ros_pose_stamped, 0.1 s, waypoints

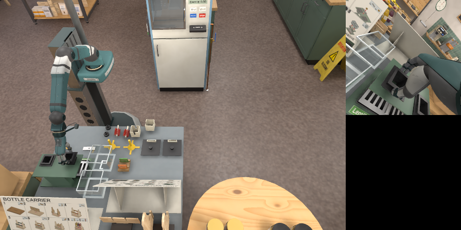R 133 -716 963, 1 -2 -100, 7 -100 2, 55, tips 15 10 124, 24 79 125, 7 82 125. Base. Camera 852 -1279 2067, -12 63 -76, 99 12 -5
pose: {position: {x: 0.1328, y: -0.7160, z: 0.9633}, orientation: {x: 0.999, y: 0.036, z: 0.003, w: 0.010}}
gripper: {position: 0.0553}
thumb: {thumb_x: 0.0154, thumb_y: 0.0103, thumb_z: 0.1241}
index: {index_x: 0.0241, index_y: 0.0788, index_z: 0.1252}
middle: {middle_x: 0.0068, middle_y: 0.0824, middle_z: 0.1254}
base: {forward: 0.0000, left: 0.0000, turn_left: 0.000}

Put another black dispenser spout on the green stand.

pose: {position: {x: 0.1329, y: -0.7161, z: 0.9280}, orientation: {x: 0.999, y: 0.036, z: -0.004, w: 0.008}}
gripper: {position: 0.0406}
thumb: {thumb_x: 0.0165, thumb_y: 0.0217, thumb_z: 0.1232}
index: {index_x: 0.0231, index_y: 0.0739, index_z: 0.1252}
middle: {middle_x: 0.0066, middle_y: 0.0761, middle_z: 0.1242}
base: {forward: 0.0006, left: 0.0000, turn_left: 0.001}
